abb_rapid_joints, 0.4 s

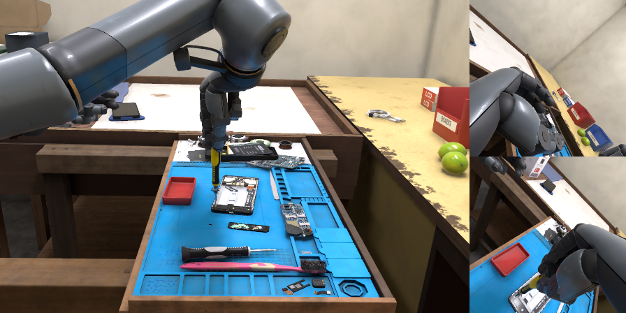R joints 62 28 -19 59 79 -90 -56, 696 -133 129, 1 8 -100, 14 99 8, 4, tips 16 35 123, 24 56 125, 6 54 125, -14 43 56. L joints 121 15 -127 114 -145 100 60, 549 23 160, 89 -45 -2, -45 -89 -5, 43, tips 17 -17 124, 26 -76 125, 6 -76 125, -13 -40 67. Torso joints 496. Camera 451 -746 353, 39 85 -36, 91 -40 3
T_ROB_R: MoveAbsJ [62.1,28.4,-19.1,58.7,79.3,-90.4,-55.9], vmax, fine, tool0;
T_ROB_R: g_MoveTo 3.6;
T_ROB_R: Set_thumb [16.5,35.0,123.2];
T_ROB_R: Set_index [24.3,56.4,124.7];
T_ROB_R: Set_middle [5.6,53.9,124.6];
T_ROB_R: Set_ring [-13.6,43.4,56.0];
T_ROB_L: MoveAbsJ [121.4,14.6,-126.9,114.0,-145.2,100.3,59.8], vmax, fine, tool0;
T_ROB_L: g_MoveTo 42.9;
T_ROB_L: Set_thumb [16.7,-16.9,123.5];
T_ROB_L: Set_index [26.2,-76.4,125.0];
T_ROB_L: Set_middle [5.6,-76.2,124.8];
T_ROB_L: Set_ring [-13.1,-40.3,66.7];
Set_torso [495.7];

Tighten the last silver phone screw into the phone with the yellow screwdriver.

T_ROB_R: MoveAbsJ [61.8,28.4,-19.1,59.0,79.3,-90.3,-56.0], vmax, fine, tool0;
T_ROB_R: g_MoveTo 0.0;
T_ROB_R: Set_thumb [18.5,45.6,119.9];
T_ROB_R: Set_index [24.4,49.6,121.7];
T_ROB_R: Set_middle [5.6,48.8,121.6];
T_ROB_R: Set_ring [-13.5,43.5,55.9];
T_ROB_L: Set_thumb [16.8,-17.0,123.6];
T_ROB_L: Set_index [26.1,-76.5,124.9];
T_ROB_L: Set_middle [5.6,-76.4,124.8];
T_ROB_L: Set_ring [-13.2,-40.4,66.3];
